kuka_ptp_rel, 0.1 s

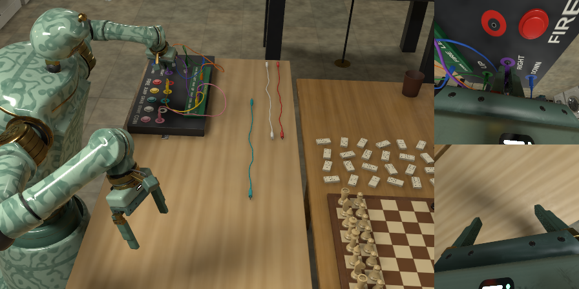R joints 134 82 -88 115 -137 128 -173, 488 -444 993, 32 -13 -94, -38 -92 -1, 110. L joints 132 109 -113 128 93 -119 133, 372 579 830, 13 50 -86, -97 24 0, 10. Torso joints 156. Base. Camera 692 -1248 1840, -5 80 -60, 100 7 1

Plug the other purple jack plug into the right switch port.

L: GRIP(0.0)
